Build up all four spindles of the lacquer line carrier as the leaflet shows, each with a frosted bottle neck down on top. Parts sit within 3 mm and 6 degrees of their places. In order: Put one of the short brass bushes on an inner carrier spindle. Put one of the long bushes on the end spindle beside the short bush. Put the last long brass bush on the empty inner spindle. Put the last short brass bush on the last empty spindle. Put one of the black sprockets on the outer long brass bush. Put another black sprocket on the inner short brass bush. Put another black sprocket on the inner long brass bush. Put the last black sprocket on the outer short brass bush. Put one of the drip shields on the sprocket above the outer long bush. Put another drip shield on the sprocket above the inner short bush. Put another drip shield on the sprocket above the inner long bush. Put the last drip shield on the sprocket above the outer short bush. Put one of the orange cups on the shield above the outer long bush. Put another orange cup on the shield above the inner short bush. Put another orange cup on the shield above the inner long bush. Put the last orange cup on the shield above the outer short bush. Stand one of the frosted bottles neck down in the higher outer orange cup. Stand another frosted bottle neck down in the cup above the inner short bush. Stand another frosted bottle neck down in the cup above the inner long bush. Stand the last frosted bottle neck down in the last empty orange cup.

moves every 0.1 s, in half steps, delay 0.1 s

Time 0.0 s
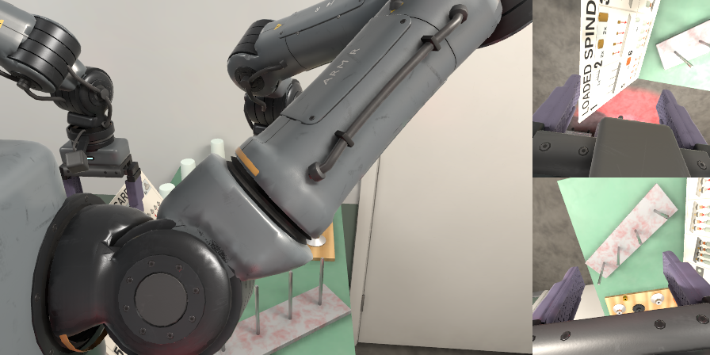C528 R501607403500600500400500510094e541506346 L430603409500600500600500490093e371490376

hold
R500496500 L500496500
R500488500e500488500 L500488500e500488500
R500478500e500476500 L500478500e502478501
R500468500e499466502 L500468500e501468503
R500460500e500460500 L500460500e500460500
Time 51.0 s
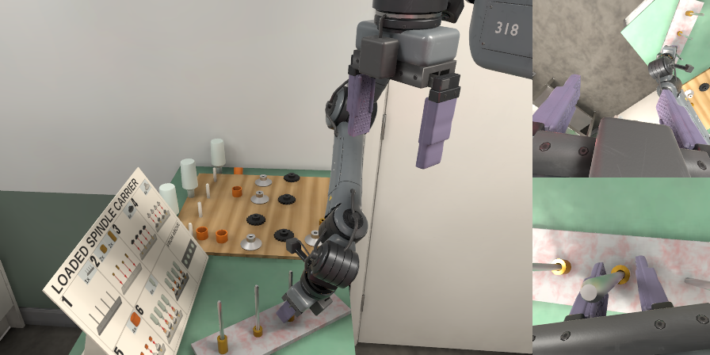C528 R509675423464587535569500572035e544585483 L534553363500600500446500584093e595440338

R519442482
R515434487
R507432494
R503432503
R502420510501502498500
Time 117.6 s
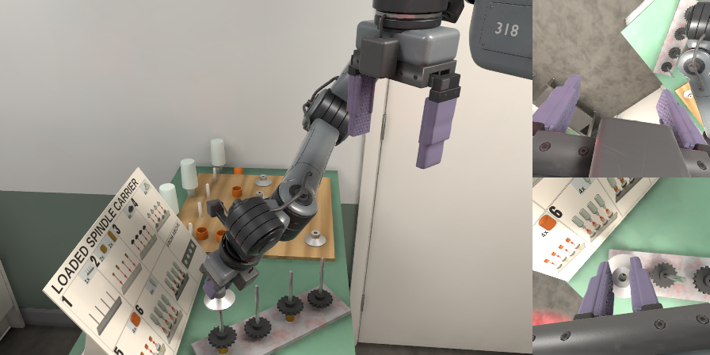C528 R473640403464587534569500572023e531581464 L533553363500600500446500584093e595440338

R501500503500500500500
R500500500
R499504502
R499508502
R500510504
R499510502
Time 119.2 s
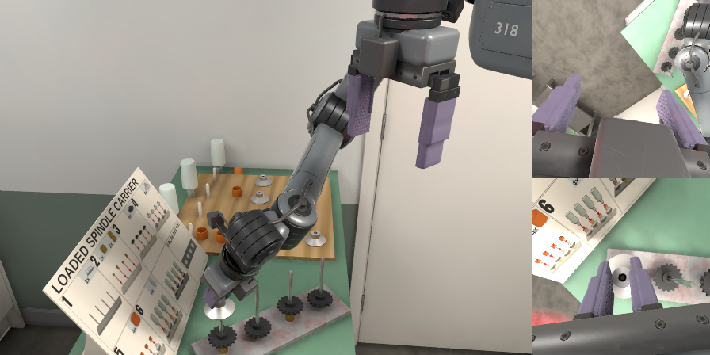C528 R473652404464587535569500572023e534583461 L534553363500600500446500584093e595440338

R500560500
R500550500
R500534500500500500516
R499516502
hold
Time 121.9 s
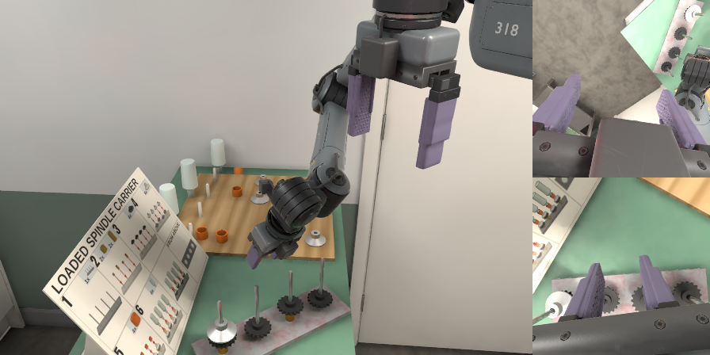C528 R499649439473587541584500555043e540579494 L533553363500600500446500584093e595440338

R551526593500516500500
R551524593503516499503
R551524593503514499500
R551526593500514500500e550484550
R553526593500516500500e561488545
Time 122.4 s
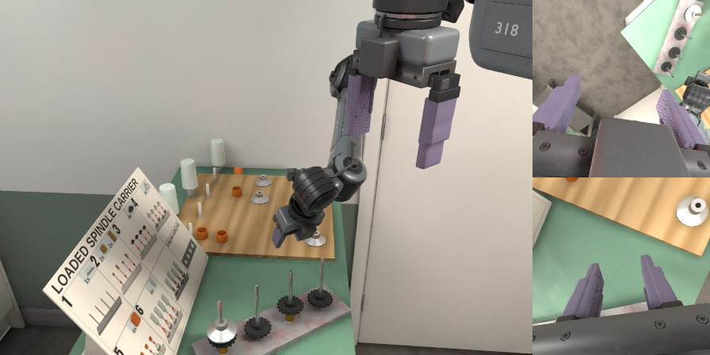C528 R511655463478587545590500543046e553575510 L533553363500600500446500584093e595440338

R552526591500516500500
R550526590500516500500
R550526590502516501500
R546524584502514501503
R540522572500514500500
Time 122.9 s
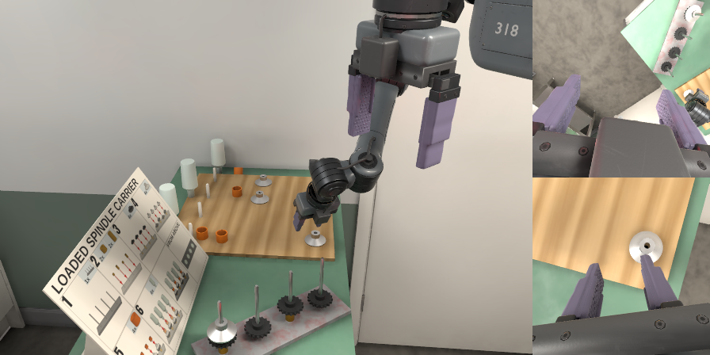C528 R526662489486587548596500528046e580573517 L533553363500600500446500584093e596440338

R530528551
R518532530502502501500
R506522511e522508481
Re509506489
R498502499
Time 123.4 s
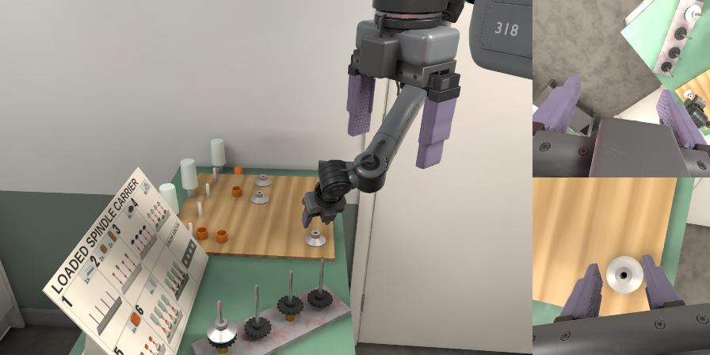C528 R529667495487587548597500526049e593574512 L533553363500600500446500584093e595440338

hold
hold
hold
R501516498
R501532498
R503536499
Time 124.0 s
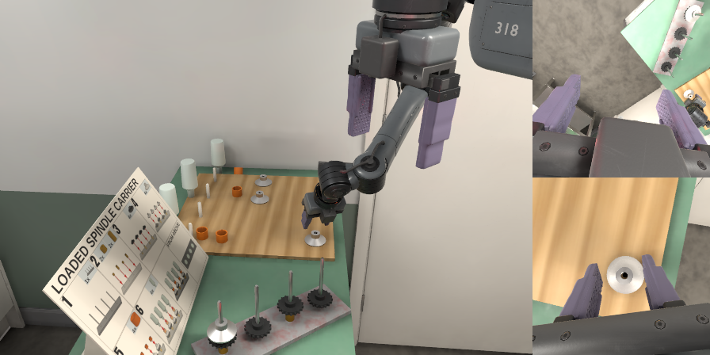C528 R529671495487587548597500526049e594576509 L534553363500600500446500584093e595440338

R500530500
R499518502
hold
hold
R500498500500500500463
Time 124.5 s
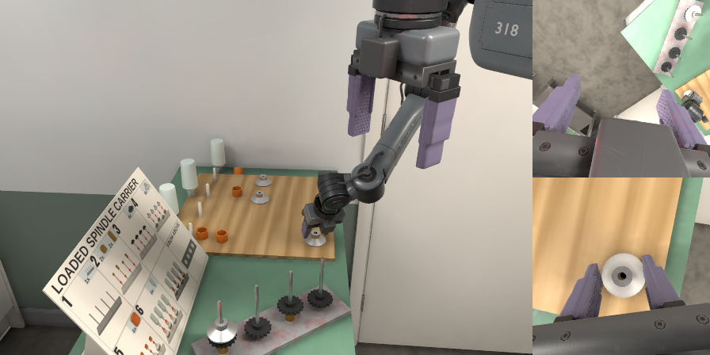C528 R529675495487587549597500526049e595578507 L534553363500600500446500584093e595440338

hold
hold
hold
hold
hold
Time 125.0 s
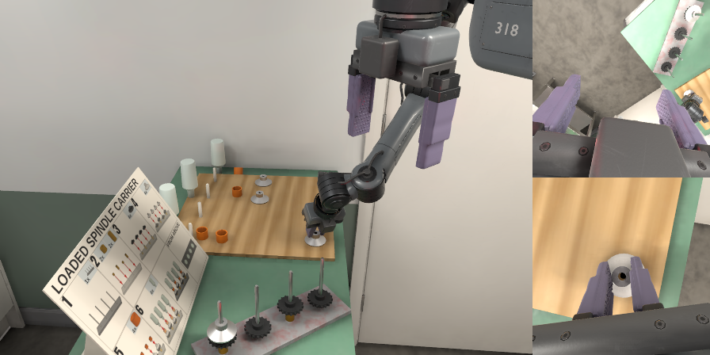C528 R529675495487587549597500526022e595578507 L534553363500600500446500584093e595440338

hold
hold
R498478499
R498454495
R489436480
R480432461
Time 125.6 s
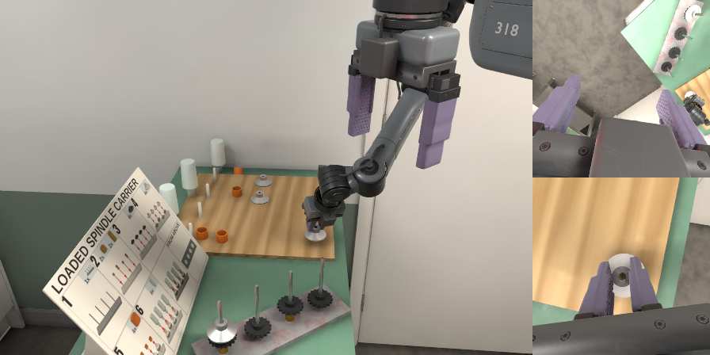C528 R528666493487587548597500526022e590575513 L534553363500600500446500584093e595440338

R473446447500492500500
R468464438500482500500
R465470426501480498500
R458466416499482497500
R454464412498484499500
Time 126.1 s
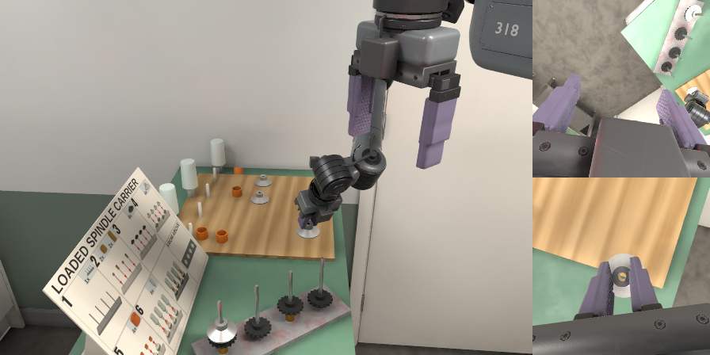C528 R519655475481587546592500539022e559570518 L533553363500600500446500584093e595440338

R458466412500484500500
R456466411500482500500
R455464410500482500500
R459466410498484499500e450512450
R457466413498484499500
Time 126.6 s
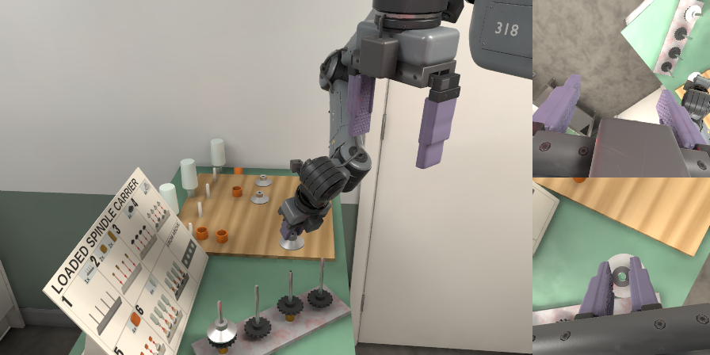C528 R508645450473587542585500553022e541572507 L534553363500600500446500584093e595440338

R458468418500482500500
R464470423500484500500
R469476432500486500500
R472484440500490500500
R470488439497490501500
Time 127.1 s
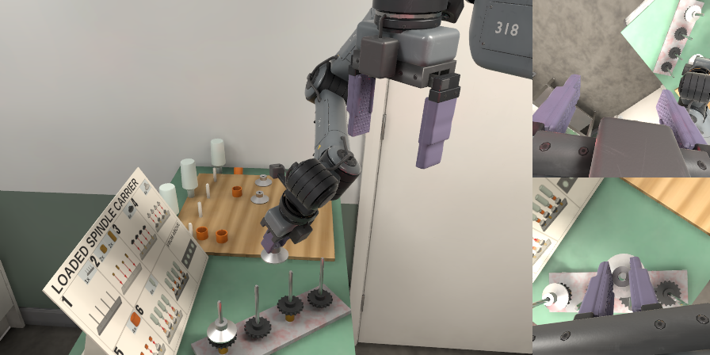C528 R498638429468587538576500565022e533576493 L534553363500600500446500584093e595440338

R469488436497488501500
R470494439500488500500
R475502447500488500500
R482514461500492500500
R488522477500496500500
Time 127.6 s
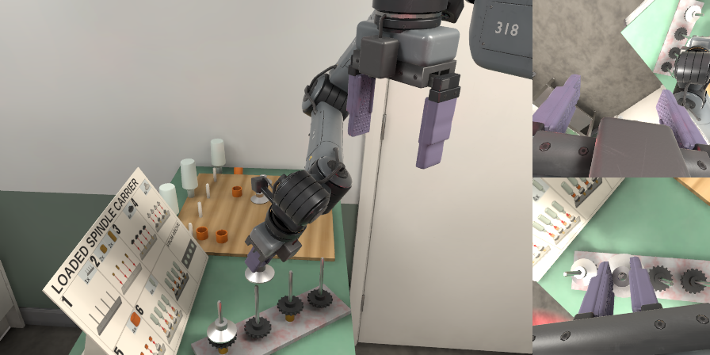C528 R491638415465587535570500571022e532579481 L533553363500600500446500584093e595440338

R494516489
R499506497
hold
hold
R500502500
R500506500
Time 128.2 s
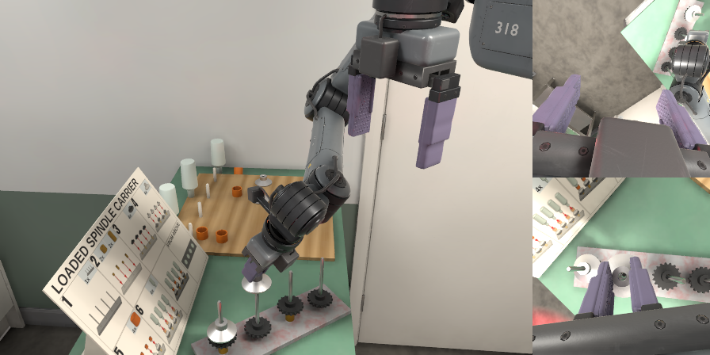C528 R491641414464587535569500572022e533580479 L534553363500600500446500584093e595440338

R500510500
R499512502
R501512503
R502510501
R500510500
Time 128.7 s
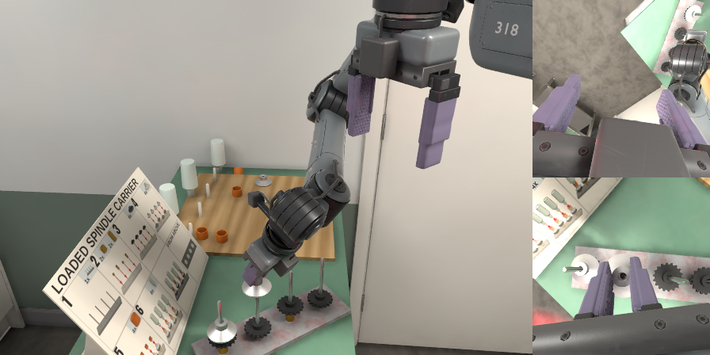C528 R491644414464587535569500572022e534581479 L533553363500600500446500584093e595440338

R500510500
hold
hold
R500520500
R500542500
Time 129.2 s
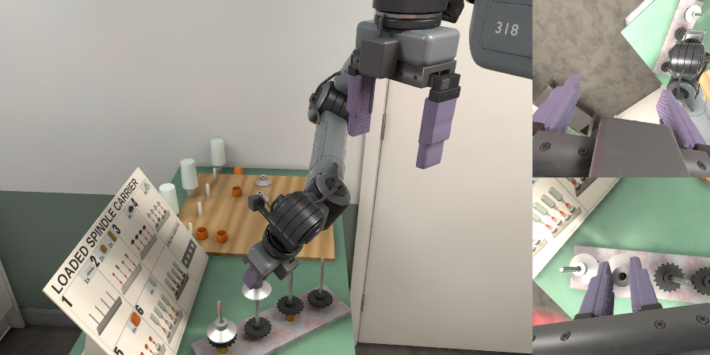C528 R490647414464587535570500572022e535582478 L533553363500600500446500584093e595440338

R503556499
R500560500
R500560500
R500554500
R502542501
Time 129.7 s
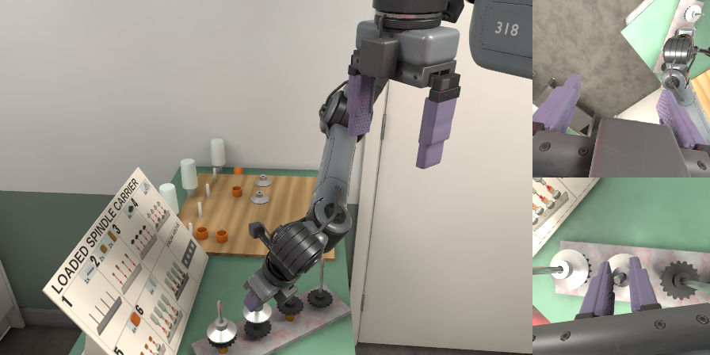C528 R490662414464587535570500572022e542586472 L534553363500600500446500584093e595440338

R502530501500498500517
R500516500
R500506500500500500500
hold
hold
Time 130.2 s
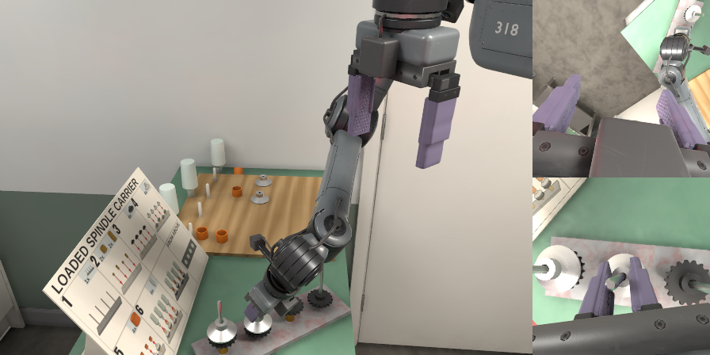C528 R491667414464587535569500572037e543587471 L534553363500600500446500584093e595440338

hold
R500498500
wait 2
R508478492
R515458485
R516444483
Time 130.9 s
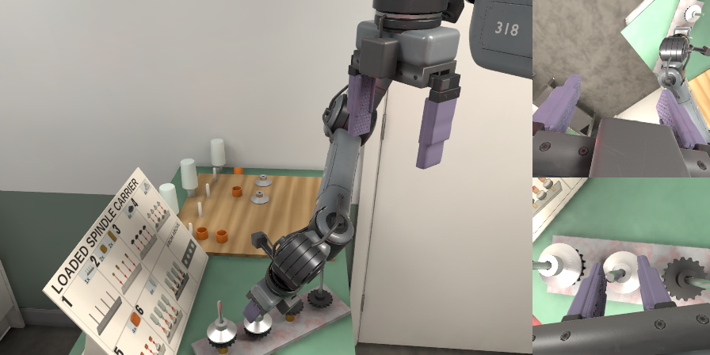C528 R493661412464587534569500572039e541586472 L533553363500600500446500584093e595440338

R515438487
R507434499e467482516
R502432514500502500500
R501440533500506500500
R499454548501508498503
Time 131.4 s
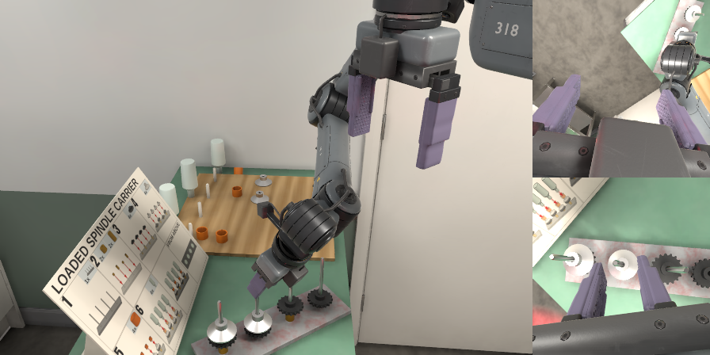C528 R494644414464587534570501571039e533581479 L533553363500600500446500584093e595440338

R499478556503508499500
R498498565502508501500
R498512578500510500500
R497516591500512500500
R497518600500514500500
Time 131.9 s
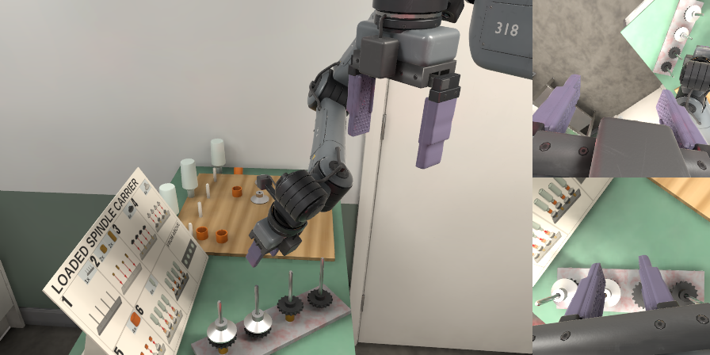C528 R494643434468587538577500564042e537578494 L534553363500600500446500584093e595440338

R497518601500514500500
R498518604502514501500
R499518602502514501500
R497518601500514500500
R497518601500514500503
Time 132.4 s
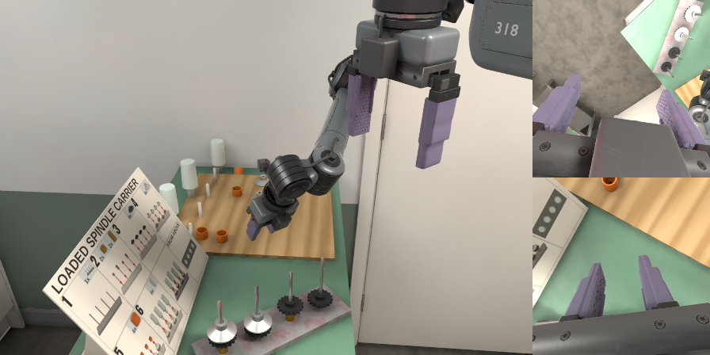C528 R493648462474587542585500553042e554577507 L533553363500600500446500584093e595440338

R499518602502512501500
R499518602502512501500e579516495
R499518602500514500500e581522479
R497520601499514502500
R496520603502514501500
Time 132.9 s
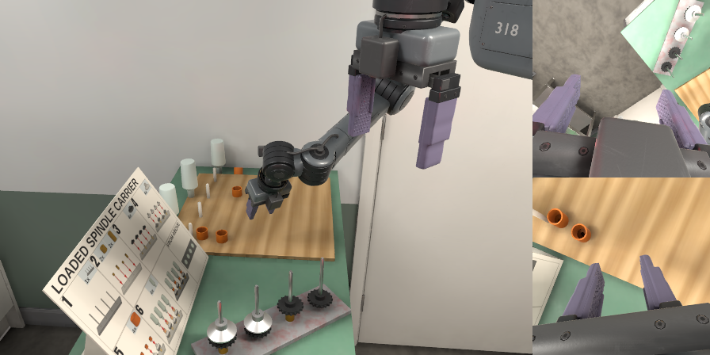C528 R492654494480587545591500541045e577582505 L534553363500600500446500584093e595440338

R497518601502514501500
R497518601502514501500
R499520602500514500503
R497518601499514502500
R497518600499512502500e495514467
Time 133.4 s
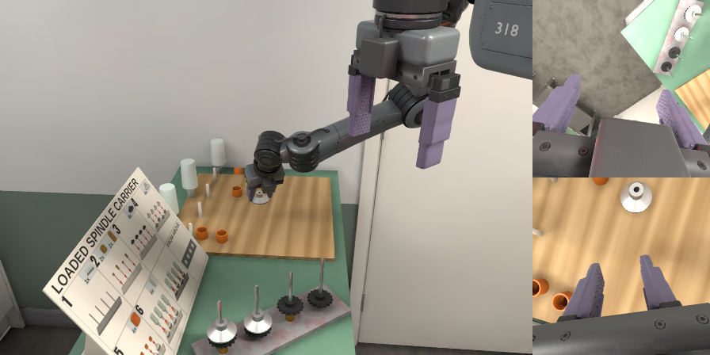C528 R491658520486587548596500529045e584586495 L533553363500600500446500584093e595440338

R497518600500512500500e481512474
R496518597500514500500
R495516590502514501500
R497516575502512501500
R497524551499508502500
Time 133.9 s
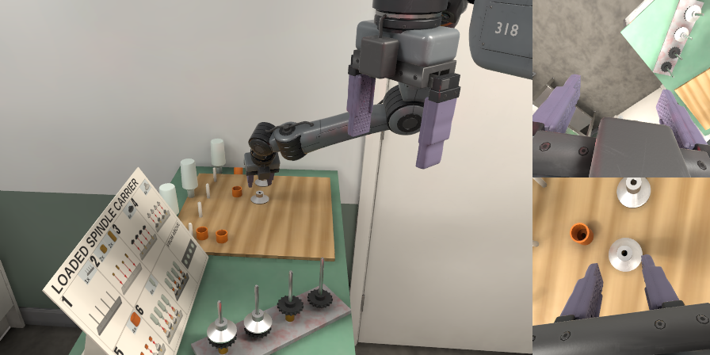C528 R491663545492587549599499517048e577588493 L533553363500600500446500584093e595440338

R498530530
R500520511
R499506502
hold
hold
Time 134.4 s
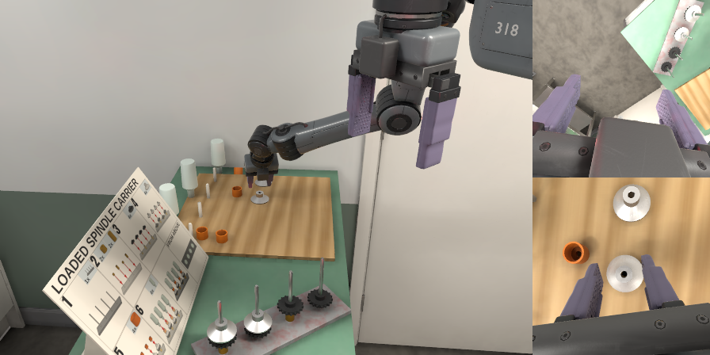C528 R491667550492587549599500516048e574588492 L533553363500600500446500584093e595440338

R500518500
R501534503
R499536502
R499530502
R500516500
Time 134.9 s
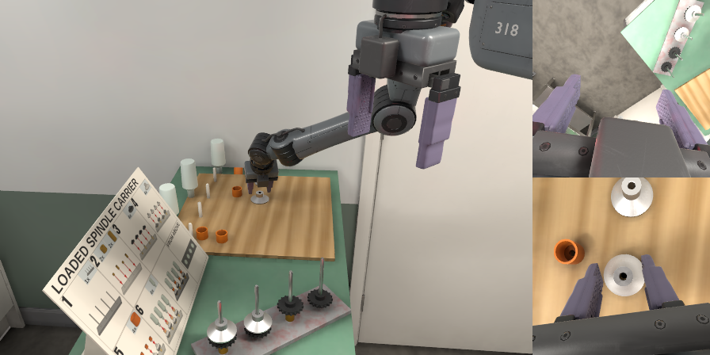C528 R491675550492587549599500516048e570588492 L533553363500600500446500584093e595440338

hold
R500500500
R500500500500500500464
R500500500
hold
hold
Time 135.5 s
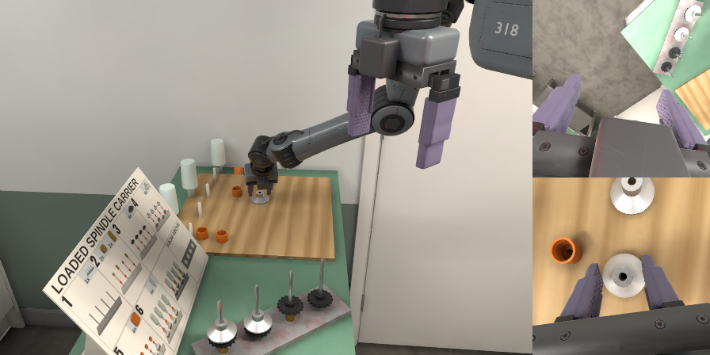C528 R491675550492587549599500516047e570588492 L534553363500600500446500584093e595440338

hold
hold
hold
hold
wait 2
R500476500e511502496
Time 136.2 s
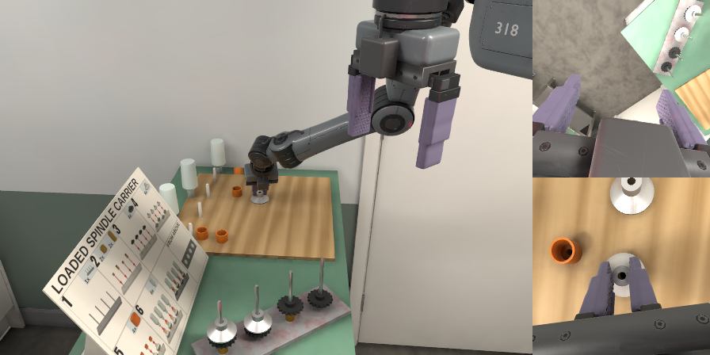C528 R491675550492587549599500516021e570588492 L534553363500600500446500584093e595440338

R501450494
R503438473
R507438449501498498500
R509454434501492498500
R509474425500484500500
